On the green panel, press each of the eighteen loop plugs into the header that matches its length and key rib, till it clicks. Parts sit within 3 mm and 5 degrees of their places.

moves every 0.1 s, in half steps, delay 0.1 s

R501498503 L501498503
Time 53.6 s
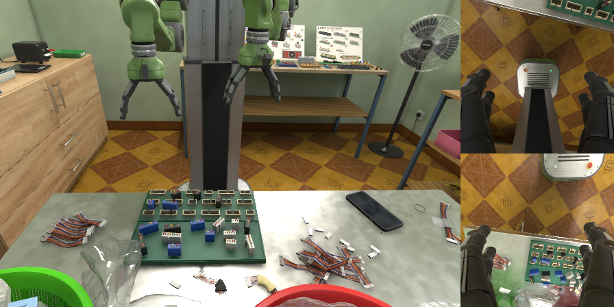C531 R450570427500600500598500522126t518426647i518574647m482574647r482426647e453530500 L522561438500600500403500477126t518574647i518426647m482426647r482574647e544518509

R504498502t500506500i500494500m500494500r500506500 L510500502
R509498500t500512500i500489500m500489500r500511500 L528502501e505508502
R518498495t500511500i500489500m500489500r500511500 L560506498e512510508
R529496489t500509499i500490499m500490499r500510499 L596510497e517506512
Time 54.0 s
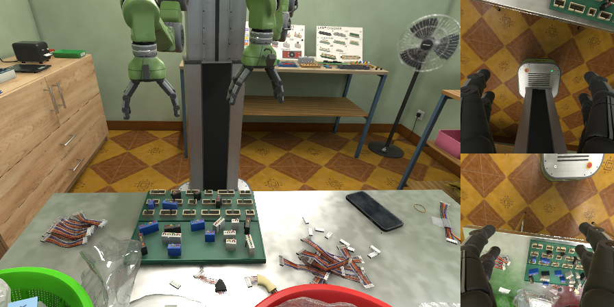C531 R452570426500600500598500522110t518437647i518563647m482563647r482437647e453531499 L528561438500600500403500478126t518574647i518426647m482426647r482574647e546520510

R535494485t500506500i500489500m500489500r500511500e502490486 L618510495e518504513
R537496486t500505500i500489500m500489500r500511500e502486486 L624512496
R537494486t500505500i500488500m500488500r500512500e504486486 L624512496e510502502
R536496488t500507500i500489500m500489500r500511500 L624512496e517498492
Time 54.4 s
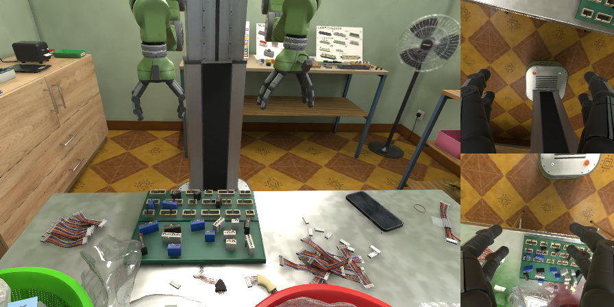C531 R460569422500600500597500522089t518445647i518550647m482550647r482450647e453528496 L553564437499600500403499477126t518574647i518426647m482426647r482574647e550520511

R536496488t500508500i500489500m500489500r500511500 L624512496
R535496485t500508500i500488500m500488500r500512500 L624512496
R535494485t500509500i500488500m500488500r500512500 L622512495
R537494486t500509500i500488500m500488500r500512500 L623510493
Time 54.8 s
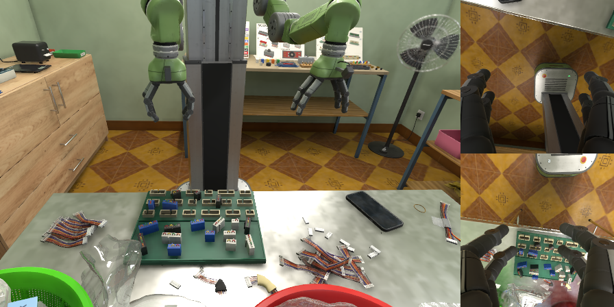C531 R466568419500600500598500522067t518454647i518537647m482537647r482463647e454528493 L576566436499600500403499477126t518574647i518426647m482426647r482574647e553519508

R529496489t500509500i500488500m500488500r500512500 L605508496
R520498494t500511500i500487500m500487500r500513500 L571506499
R510498498t500512500i500489500m500489500r500511500 L538502499
Rt500512500i500494500m500494500r500506500 L513498501
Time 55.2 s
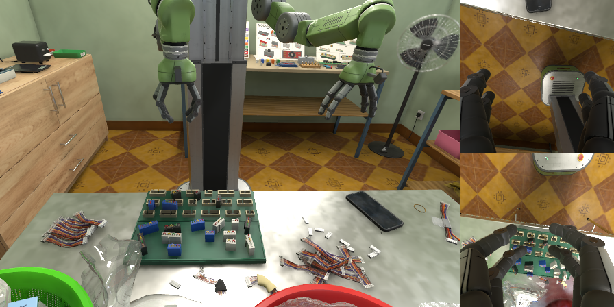C531 R472568417500600500597500522036t518469647i518521647m482521647r482479647e455528489 L596568435499600500403499477126t518574647i518426647m482426647r482574647e560519502

Rt500512500i500497500m500497500r500503500
Rt500504499i500493498m500493498r500507498
Rt500511495i500481492m500481492r500519492
Rt500502500i500499500m500499500r500501500
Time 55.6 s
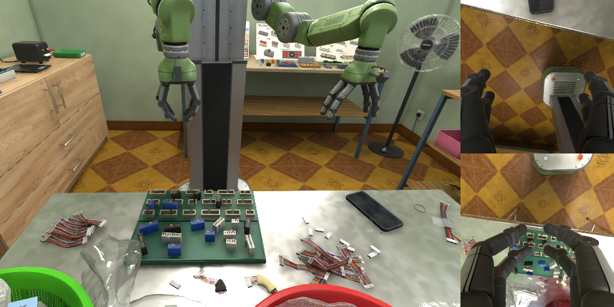C531 R472568417500600500598500522014t518481645i518511644m482511644r482489644e455528489 L596568435500600500403500477126t518574647i518426647m482426647r482574647e560519502

Rt500506499i500495498m500495498r500505498 B501501499
R499498502t500499503i500510504m500510504r500490504 B508505493
Rt500499501 B520511482
Rt500498501m500507502r500493502 B534518471
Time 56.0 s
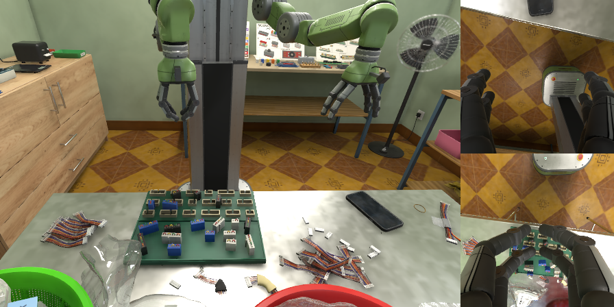C531 R471567416500600500598500520015t518483646i518514646m482515646r482485646e457528487 L596567431500600499402500480126t518574647i518426647m482426647r482574647e562519497

B543524463
B548526460
Ri500501500 B547525460
B541522465
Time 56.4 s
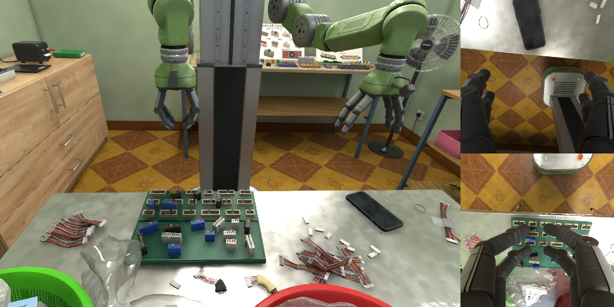C531 R474568401500600500600500509019t518482646i518517647m482517646r482483646e466528475 L599569402500600500400500491126t518574647i518426647m482426647r482574647e572519474

B530517473
B517510484
hold
hold
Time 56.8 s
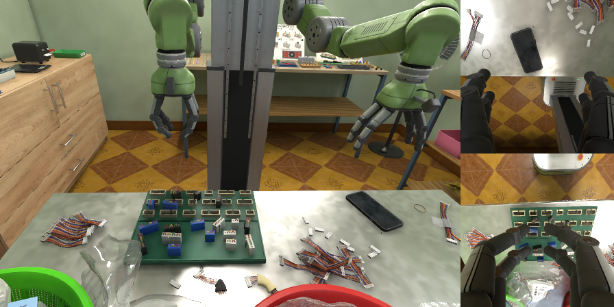C531 R473568395500600500600500504019t518482646i518518647m482517646r482483646e470528470 L598569389500600501400500496126t518574647i518426647m482426647r482574647e575519464

hold
hold
L503504493
hold
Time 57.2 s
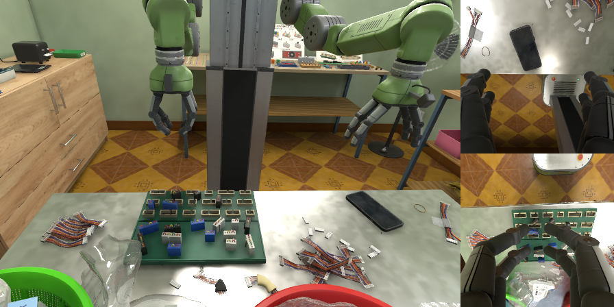C531 R473567396500600500600500504019t518482646i518518647m482517646r482483646e470528469 L598568391500600500400500496126t518574647i518426647m482426647r482574647e575519463

hold
hold
hold
hold
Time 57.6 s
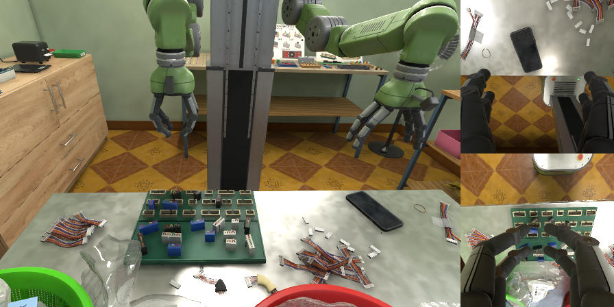C531 R473567396500600500600500504019t518482646i518518647m482517646r482483646e470528470 L598568390500600500400500496126t518574647i518426647m482426647r482574647e575519463

R499500502
R500508500e501508498 L500508500e501508498
R500522500e501524498 L500524500e501524498
R500538500e501538498 L500538500e501538498
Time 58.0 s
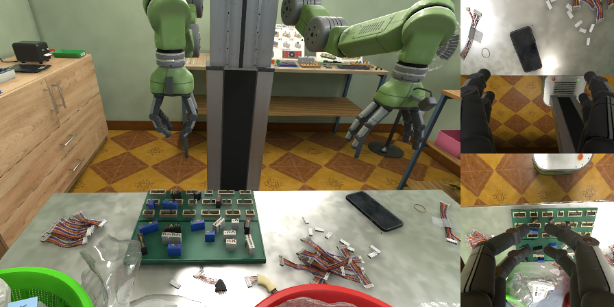C531 R473570396500600500600500504019t518482646i518518647m482517646r482483646e470530469 L598571390500600500400500496126t518574647i518426647m482426647r482574647e575521463

R499550502e500548500 L499548502e500546500
R499554502e500552500 L499552502e500550500
R499552502e500552500 L498552504e500552500
R501546503e500548500 L499546502e500548500
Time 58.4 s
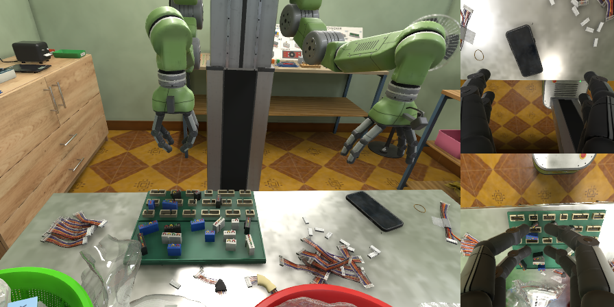C531 R473581396500600500600500504019t518482646i518518647m482517646r482483646e470541470 L598582390500600500400500496126t518574647i518426647m482426647r482574647e575531463

R501544503e500544500 L499544502e500544500
R499542502e500542500 L499542502e501542498
R499538502e501540498 L499536502e501540498
R499526502e499534497 L499524502e501534498
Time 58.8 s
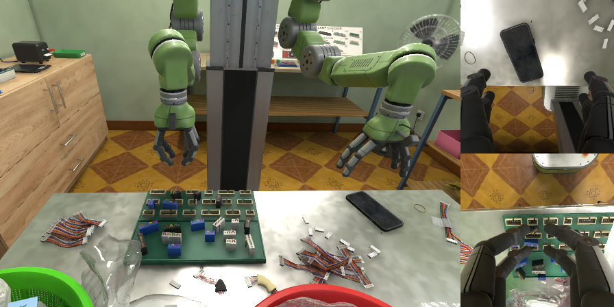C531 R473590396500600500600500504019t518482646i518518647m482517646r482483646e470550470 L598591390500600500400500496126t518574647i518426647m482426647r482574647e575540463

L499510502
Re501504498 Le501506498
hold
hold
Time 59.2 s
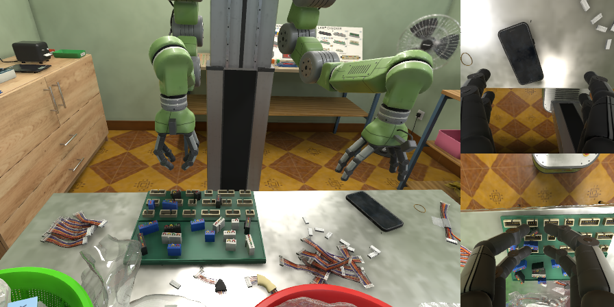C531 R473591396500600500600500504019t518482646i518518647m482517646r482483646e470552469 L598592390500600500400500496126t518574647i518426647m482426647r482574647e575543463

hold
R497500497497512501500t500501500i500498500m500499500r500501500
R492498492493526501500i500499500m500500501r500500501e499502502 Le501502498
R488498484488550501500m500500501r500500501e498508504
R486496476483572503500m500500499r500499500
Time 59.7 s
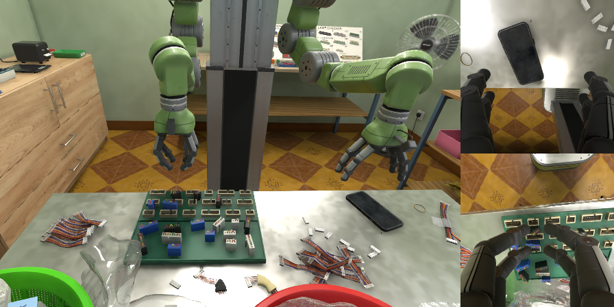C531 R472591394499600497600501491017t518483646i518517647m482517647r482483647e470553470 L598592390500600500400500496126t518574647i518426647m482426647r482574647e575543463

R485496474480584506500m500500499r500500499
R486494472481586509500
R487498475484586512500
R489498475485586515500
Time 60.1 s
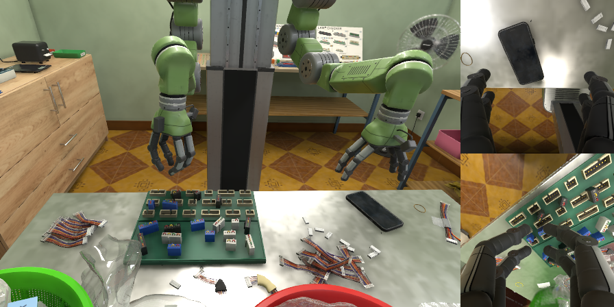C531 R469590388489599487577500436017t518483646i518517647m482517646r482483646e471557467 L598592390500600500400500496126t518574647i518426647m482426647r482574647e575543463

R493508477487586518500
R493520475489586519500
R496544474494586519500
R498560475496580518500
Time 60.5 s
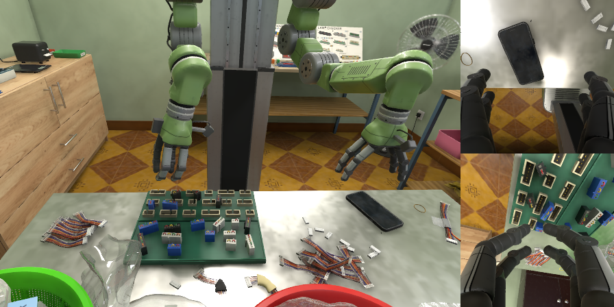C531 R467594383469595493524500403017t518483646i518517647m482517646r482483646e474559458 L598592390500600500400500496126t518574647i518426647m482426647r482574647e575543463

R497552481498562514500
R499534488498540510500
R499514497498518504500
hold
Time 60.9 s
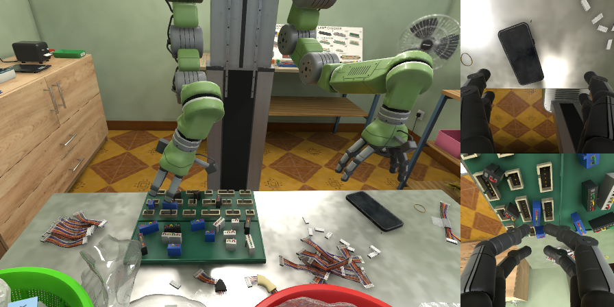C531 R466603379460591507484500401017t518483646i518517647m482517646r482483646e476559450 L598592390500600500400500496126t518574647i518426647m482426647r482574647e575543463

hold
hold
R499516502
R501530503
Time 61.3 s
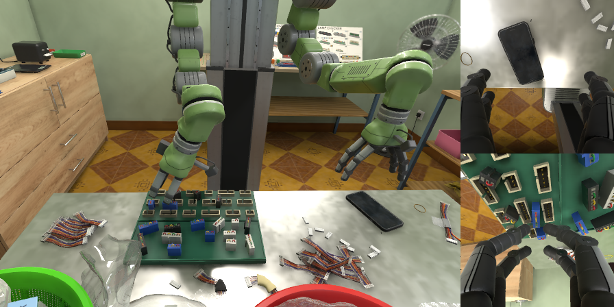C531 R466603379460591506484500401017t518483646i518517647m482517646r482483646e476560450 L598592390500600500400500496126t518574647i518426647m482426647r482574647e575543463

R501530503
R501518503t500502500i500497500m500498500r500502500
R498508504t500504500i500495500m500496500r500504500
Rt500504500i500494500
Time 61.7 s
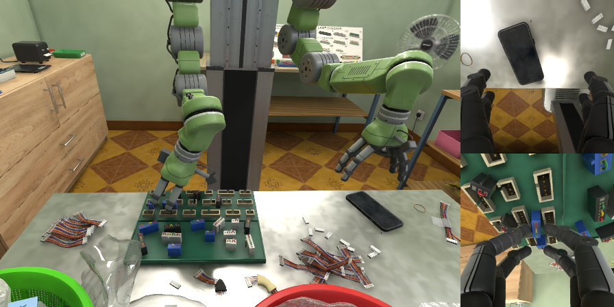C531 R466609379460591507484500401016t518484646i518516647m482517646r482483646e476561451 L598592390500600500400500496126t518574647i518426647m482426647r482574647e575543463

R499500502t500504500i500494499m500496500r500504500
Rt500499500i500499499m500496500r500504500
Rm500496500r500504500
Rm500496500r500504500
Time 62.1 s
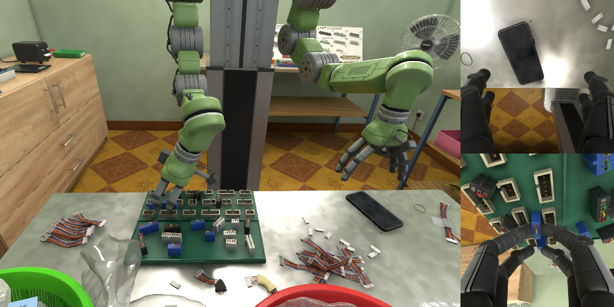C531 R466609380460591506484500401010t518486647i518512647m482511646r482489646e476562451 L598592390500600500400500496126t518574647i518426647m482426647r482574647e575543463

Rt500501500m500496500r500504500
Rm500496500r500504500
Rm500496500r500505500
Rt500510496i500485494m500487493r500513493
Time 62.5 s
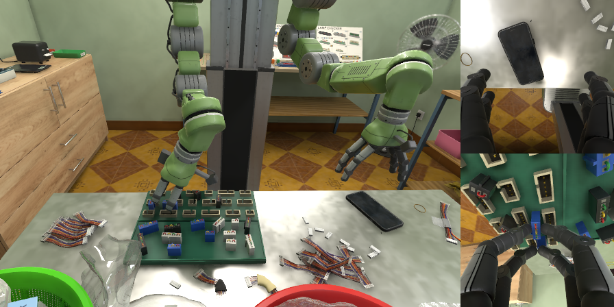C531 R466609380460591506484500401011t518486647i518513646m482508646r482492646e476562451 L598592390500600500400500496126t518574647i518426647m482426647r482574647e575543463

Rt500521490i500471485m500473483r500527483
R499496502t500527484i500462475m500464473r500536473
R499484502r500534474
R501470503t500527484r500535474
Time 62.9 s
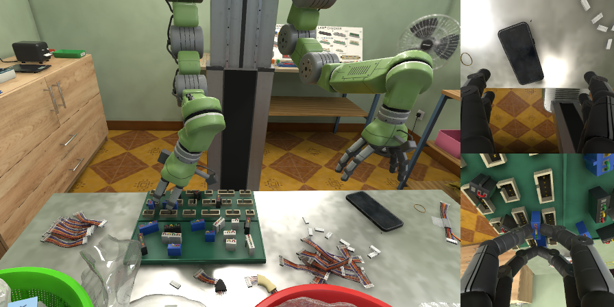C531 R466609380460591506484500401005t518488646i518510645m482505645r482495645e476561451 L598592390500600500400500496126t518574647i518426647m482426647r482574647e575543463

R518460504500498500500m500465475r500535475
R539460506500496500500
R575472509500492500500
R607490515500490500500
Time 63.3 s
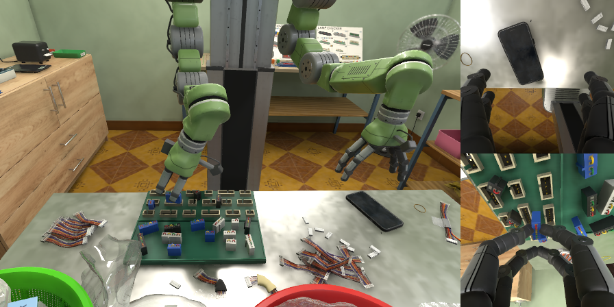C531 R470602380460592505486500401005t518489646i518510645m482505645r482496645e477559450 L598592390500600500400500496126t518574647i518426647m482426647r482574647e575543463

R624500516502486501500
R626502517500486500500
R626512517500486500500e551484490
R620524516501488498500e551486490
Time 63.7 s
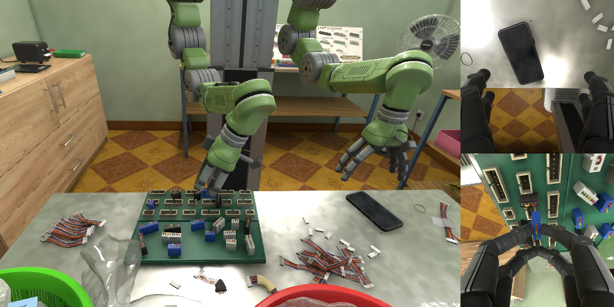C531 R498601383459591501496500400005t518489646i518510645m482505645r482496645e489556449 L598592390500600500400500496126t518574647i518426647m482426647r482574647e575543463

R591524512501490498500 L499498502
R555518509499494497500
R524508504
R507502503
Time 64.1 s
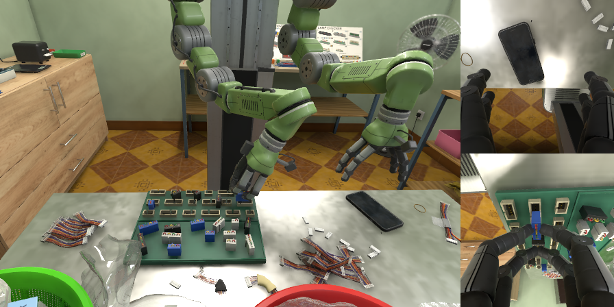C531 R515606385458591499502500400005t518489646i518510645m482505645r482496645e495555448 L598592390500600500400500496126t518574647i518426647m482426647r482574647e575543463

hold
hold
hold
hold
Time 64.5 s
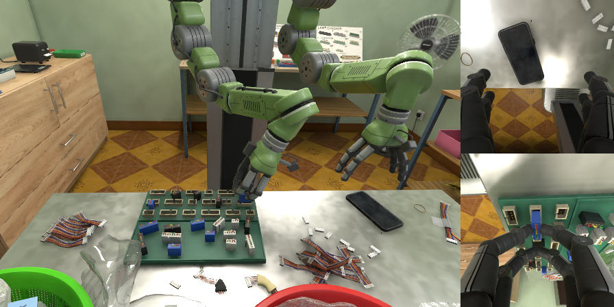C531 R515606385459591499502500400005t518489646i518510645m482505645r482496645e495555448 L598592390500600500400500496126t518574647i518426647m482426647r482574647e575543463

R497498501
hold
R497498503
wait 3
R497500501502500501500
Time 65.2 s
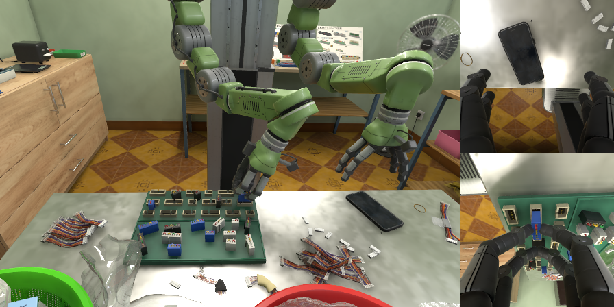C531 R515606385459591499502500400005t518489646i518510645m482505645r482496645e495555448 L598592390500600500400500496126t518574647i518426647m482426647r482574647e575543463

R497504501505502502500
R497508501
R497512501
R497516503
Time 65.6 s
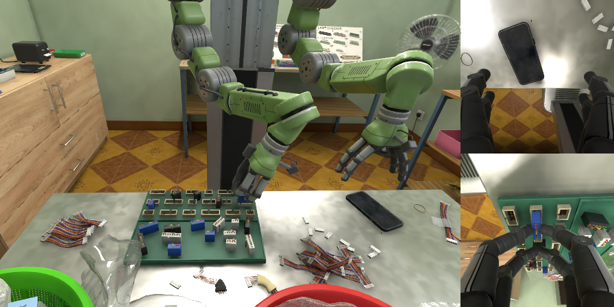C531 R515607385458591502501502400005t518489646i518510645m482505645r482496645e495555447 L598592390500600500400500496126t518574647i518426647m482426647r482574647e575543463

R494522504
R491526505
R489530506
R487528505
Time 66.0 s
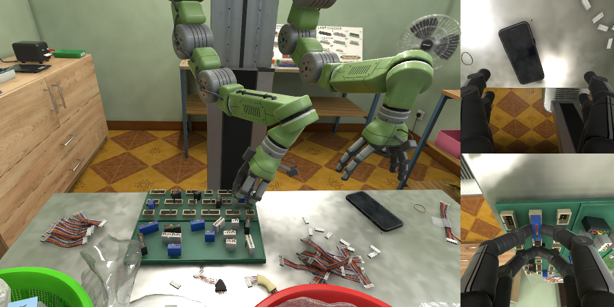C531 R515610385459591501501501400005t518489645i518510645m482505645r482496645e495556447 L598592391500600500400500496126t518574647i518426647m482426647r482574647e575543463

R491518505
R494506504
R498494504
R499492502
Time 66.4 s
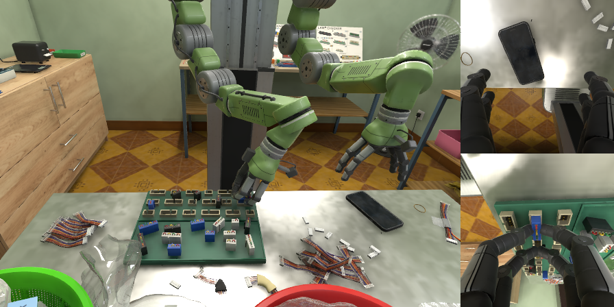C531 R515610385459591501501502400005t518489645i518510645m482505645r482496645e495556447 L598592390500600500400500496126t518574647i518426647m482426647r482574647e575543463

hold
hold
Rt500521489i500471483m500472482r500528482
R499494502t500507497i500489495m500490495r500510495
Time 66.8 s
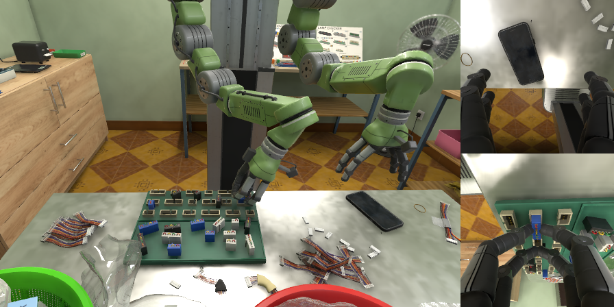C531 R515609385458591501501502400005t519489645i518510645m482505645r482495645e495556447 L598592390500600500400500496126t518574647i518426647m482426647r482574647e575543463

Rt500499500i500499500m500501500r500499500
Rt500499500i500501500
Rt500499500i500501500m500501500r500499500
Rt500499499i500502499m500501499r500499499
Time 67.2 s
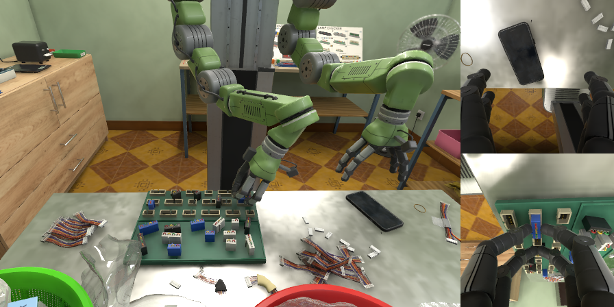C531 R515609385458591501501502400011t519486646i518513646m482507646r482493646e495556447 L598592390500600500400500496126t518574647i518426647m482426647r482574647e575543463

Rt500497499i500502499m500502499r500498499
Rm500502500r500498500
Rt500499501m500504501r500496501
R499490502i500502501m500507501r500493501
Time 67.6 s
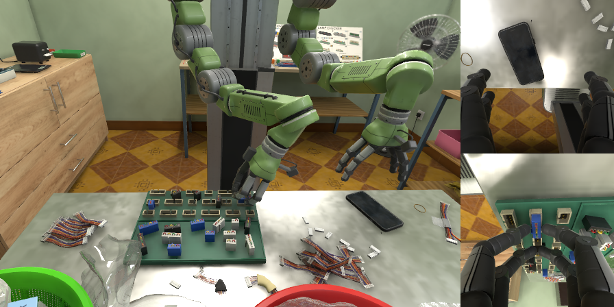C531 R515609385458591501501502400015t519483645i518514645m482510645r482491645e495556447 L598592390500600500400500496126t518574647i518426647m482426647r482574647e575543463

R497480501500498500500t500498501i500505501m500509501r500490501
R495474491500490500500t500494501i500507501m500510501r500490501
R492474479500478500500
R485482454498454499500i500504500r500496500
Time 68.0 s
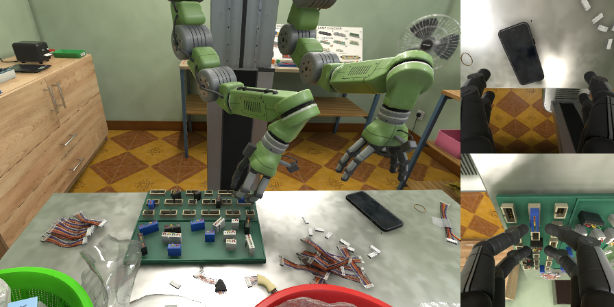C531 R514604383458591498509502400026t519479647i518520646m482520647r482480646e495554446 L598592390500600500400500496126t518574647i518426647m482426647r482574647e575543463

R481492435498434499500i500502500m500502500r500498500
R479498425498426499500
R478498422498424499500
R478498422499422497500
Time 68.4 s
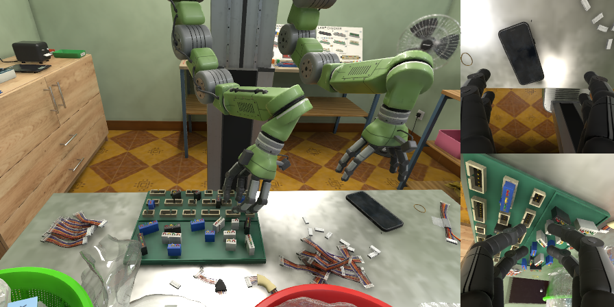C531 R511604367465591478556502417028t519478647i518522646m482522647r482478646e492556446 L598592390500600500400500496126t518574647i518426647m482426647r482574647e575543463

R481498424497422497500
R481500424497422497500
R481500428498424499500
R485500445498442499500
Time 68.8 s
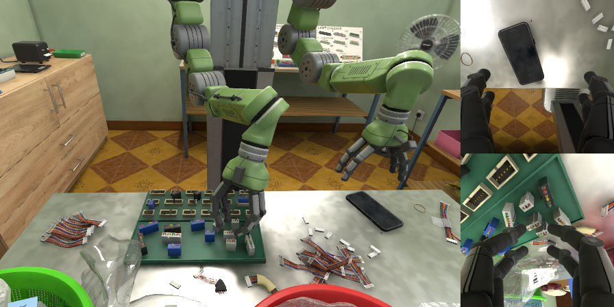C531 R508604353480592465588501453029t519478647i518522646m482522647r482478646e488557444 L598592390500600500400500496126t518574647i518426647m482426647r482574647e575543463

R490502467497464497500
R495502487499482497500
hold
hold
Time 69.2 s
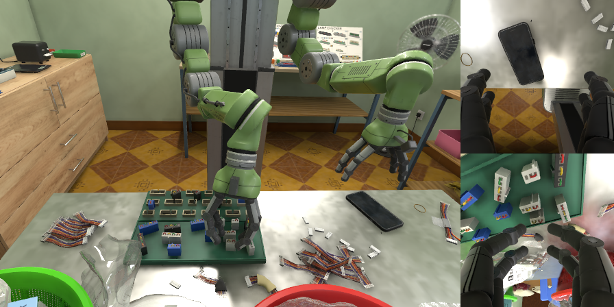C531 R507604346490592461597500475029t519478647i518522646m482522647r482478646e485557442 L598592390500600500400500496126t518574647i518426647m482426647r482574647e575543463

R499498502
R499500502
R499512502
R498524504498502499500
R499524502
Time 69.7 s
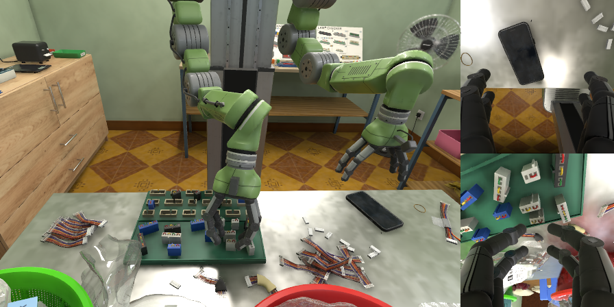C531 R507606346490591461597500475029t519478647i518522646m482522647r482478646e485558442 L598592390500600500400500496126t518574647i518426647m482426647r482574647e575543463

R501516503t500504500i500498500m500497500r500502500
R499506502t500506500i500492500m500495500r500505500
Rt500506500i500495500m500495500
Rt500506500i500495500m500495500r500505500
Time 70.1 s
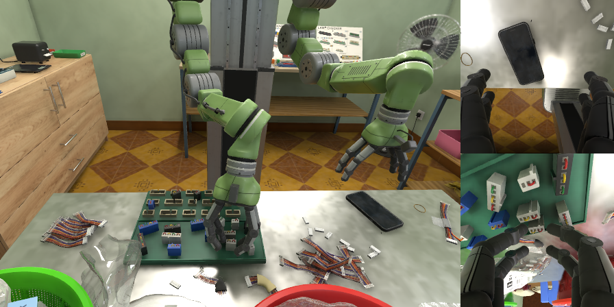C531 R507609346490591460597500474021t519482647i518519647m482519647r482481646e485558443 L598592390500600500400500496126t518574647i518426647m482426647r482574647e575543463

Rt500501499i500501500m500495500r500505500
Rt500500499m500496500r500505500
Rt500512496i500484494m500487495r500513495
Rt500521491i500470486m500476487r500524487
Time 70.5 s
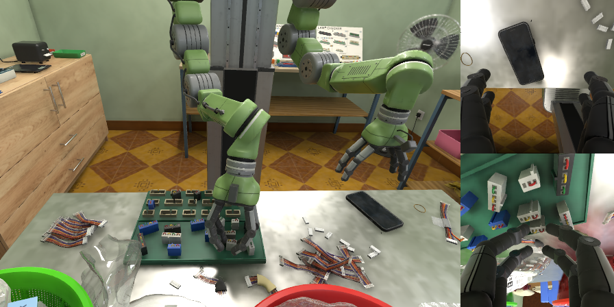C531 R507609346490591460597500474020t519483647i518519647m482513646r482487646e485558443 L598592390500600500400500496126t518574647i518426647m482426647r482574647e575543463

R499496502t500525488i500464481m500472483r500528483
R499484502t500522489i500467483m500481489r500519489
R495474502500498500500t500521490i500469485m500483491r500517491
R467480501500484500500t500520491i500471486m500484492r500515492
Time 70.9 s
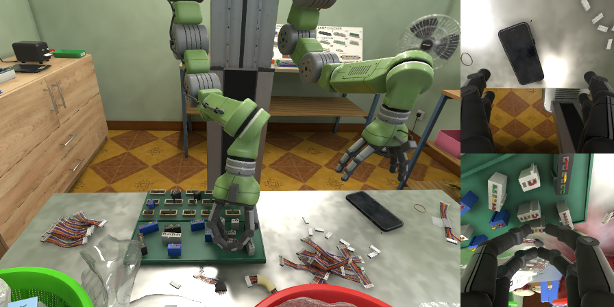C531 R507607346490591460597500475016t519486646i518517646m482505642r482495642e485558443 L598592390500600500400500496126t518574647i518426647m482426647r482574647e575543463

R437496498500470500500t500519492i500472488m500486493r500514493
R421510496500462500500t500518492i500473488r500513493
R425516495500462500500i500474489m500487494r500512494
R452516499500476500500t500516493i500475489m500488494r500511495
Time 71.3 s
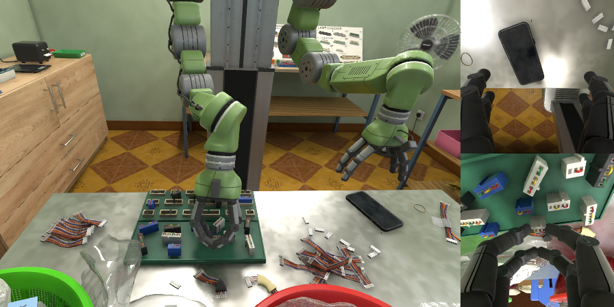C531 R495607345499591459600500496016t519486647i518518647m482506643r482495642e477560446 L598592390500600500400500496126t518574647i518426647m482426647r482574647e575543463

R482512501i500476490m500489495r500510495
Ri500477490
Rt499515494m500490496r500509496
Ri500478491
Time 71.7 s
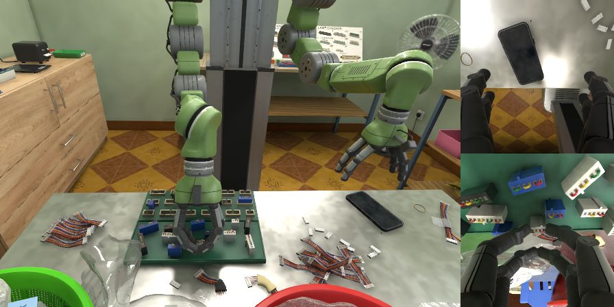C531 R491609345501591459600500503016t519486647i518518647m482506643r482495643e476561446 L598592390500600500400500496126t518574647i518426647m482426647r482574647e575543463

hold
Rt500511496i500483494m500493497r500507497
Rt500504499i500494498m500498499r500502499
Rt500499500i500501500m500501500r500499500
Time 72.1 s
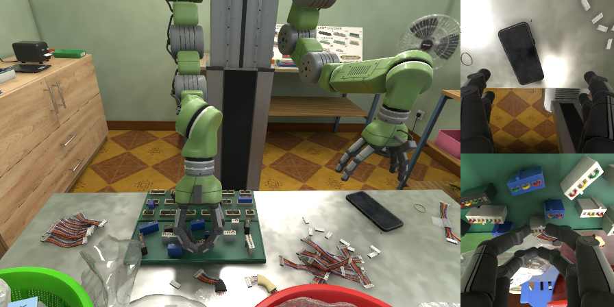C531 R491609345501591459600500503017t518485647i518518647m482506644r482494643e476561446 L598592390500600500400500496126t518574647i518426647m482426647r482574647e575543463

Ri500501500m500501500
Rt500499500i500502500m500502500r500499500
R499500502t500498500i500502500m500502500r500498500
Rt500494500i500505500m500508501r500492501
Rm500511502r500489502
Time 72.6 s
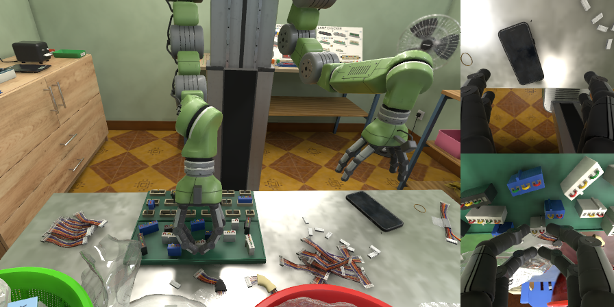C531 R491609345501591459600500503023t518482647i518521647m482509644r482491644e476561446 L598592390500600500400500496126t518574647i518426647m482426647r482574647e575543463

Rt500497499i500502499m500510502r500490502
Ri500499500m500507502r500493502
R499496502i500498500m500504501r500495501
R499488502r500497501
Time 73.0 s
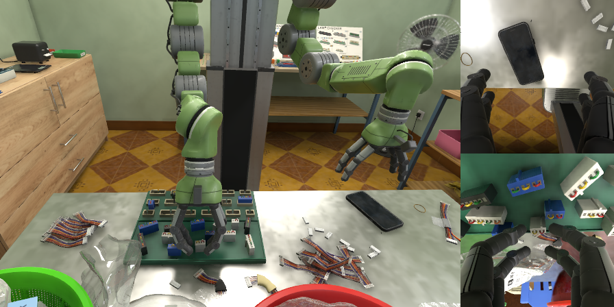C531 R491609345501591459600500503030t518478646i518523647m482520646r482480646e476561446 L598592390500600500400500496126t518574647i518426647m482426647r482574647e575543463

R499478502t500497500i500502500m500504500r500496500
R499472502t500492500i500508500m500510500r500491500
R495472502t500491500i500509500m500510500r500490500
R467480510500502500500
